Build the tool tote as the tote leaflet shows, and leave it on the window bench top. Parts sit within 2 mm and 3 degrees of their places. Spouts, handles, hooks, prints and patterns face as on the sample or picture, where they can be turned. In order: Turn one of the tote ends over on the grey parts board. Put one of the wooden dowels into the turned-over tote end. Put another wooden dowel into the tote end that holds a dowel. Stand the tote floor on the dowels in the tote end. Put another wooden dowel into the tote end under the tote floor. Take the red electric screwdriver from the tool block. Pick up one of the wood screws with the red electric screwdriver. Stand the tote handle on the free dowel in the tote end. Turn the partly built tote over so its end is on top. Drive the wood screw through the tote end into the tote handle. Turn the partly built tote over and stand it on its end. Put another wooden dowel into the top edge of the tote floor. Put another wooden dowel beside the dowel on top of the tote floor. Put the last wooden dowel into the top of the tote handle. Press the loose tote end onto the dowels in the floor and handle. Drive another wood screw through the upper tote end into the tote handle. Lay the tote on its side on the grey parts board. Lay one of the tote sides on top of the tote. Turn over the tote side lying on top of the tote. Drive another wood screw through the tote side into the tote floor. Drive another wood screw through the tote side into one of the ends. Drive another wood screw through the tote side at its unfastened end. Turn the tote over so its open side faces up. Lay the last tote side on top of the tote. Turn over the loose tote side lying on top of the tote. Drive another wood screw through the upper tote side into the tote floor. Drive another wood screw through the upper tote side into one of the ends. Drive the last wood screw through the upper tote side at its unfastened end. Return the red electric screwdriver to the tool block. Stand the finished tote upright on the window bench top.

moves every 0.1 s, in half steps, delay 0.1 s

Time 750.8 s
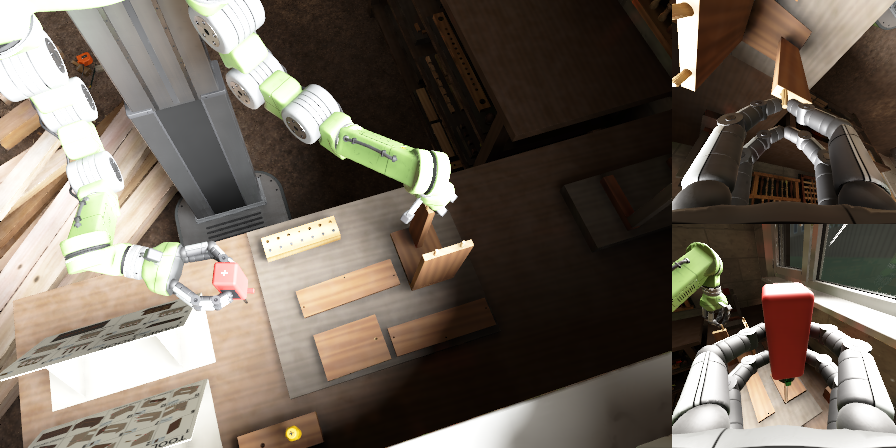C568 R449728310597517483483500402035t518477645i518528646m482528646r482477645e362759381 L553769371522594525426500567003t518510647i518491647m482495646r482506646e484735405

Ri499446467m499446467r499549465 L500496506
Ri499446467m499446467r499549465
Ri499446467m499446467r499549465
Ri499446467m499446467r499549465
Ri499446467m499446467r499549465 L496498502
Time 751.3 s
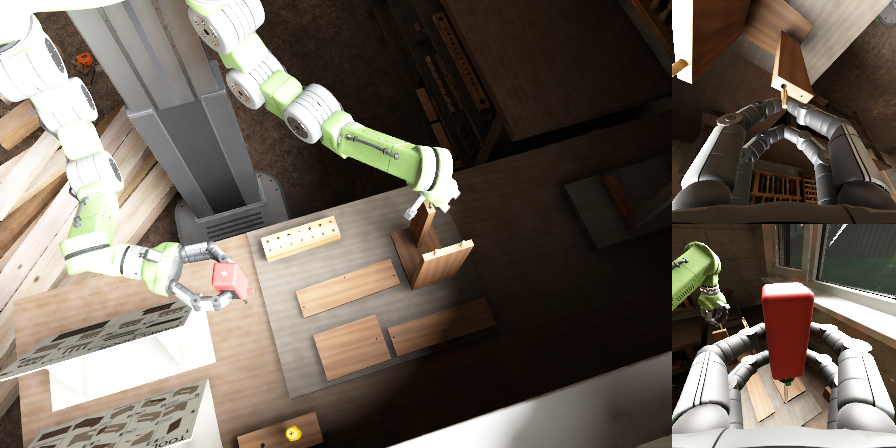C568 R449728310597517483483500402035t518477645i518528646m482528646r482477645e362758381 L554769373523594525426500567003t518510647i518491647m482495646r482506646e485735405

Ri499446467m499446467r499549465
Ri499446467m499446467r499549465
Ri499446467m499446467r499549465
Ri499446467m499446467r499549465
Ri499446467m499446467r499549465
Ri499446467m499446467r499549465
Ri499446467m499446467r499549465
Ri499446467m499446467r499549465
Ri499446467m499446467r499549465
Ri499446467m499446467r499549465 L494496502
Ri499446467m499446467r499549465
Ri499446467m499446467r499549465
Ri499446467m499446467r499549465
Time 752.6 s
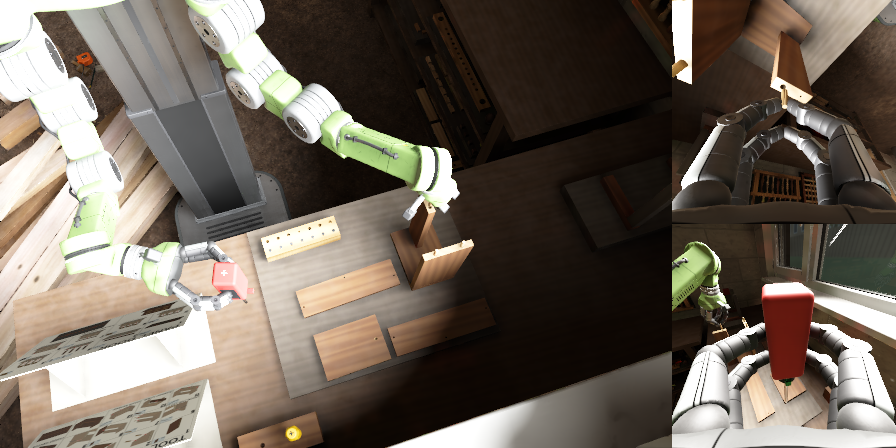C568 R449728310597517483483500402035t518477645i518528646m482528646r482477645e362758381 L554769373523594526426500567003t518510647i518491647m482495646r482506646e484735405

Ri499446467m499446467r499549465
Ri499446467m499446467r499549465
Ri499446467m499446467r499549465 L498498502
Ri499446467m499446467r499549465 L498500502
Ri499446467m499446467r499549465 L498502502
Ri499446467m499446467r499549465 L498504504
Ri499446467m499446467r499549465 L498506504
Ri499446467m499446467r499549465 L498508502
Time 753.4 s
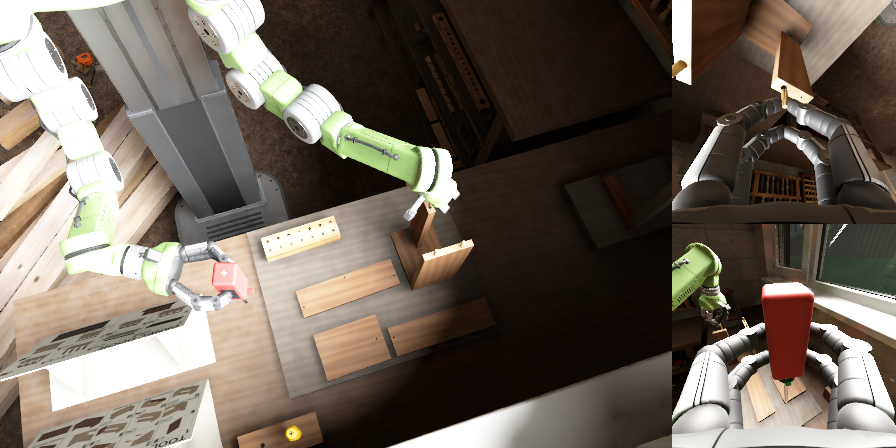C568 R449728310597517483483500402035t518477645i518528646m482528646r482477645e362758381 L554770373523594525426500567003t518510647i518491647m482495646r482506646e484735405

Ri499446467m499446467r499549465 L498508502
Ri499446468m499446468r499549465 L496506502
Ri499446468m499446468r499549465 L496504502
Ri499446467m499446467r499549465 L496504504
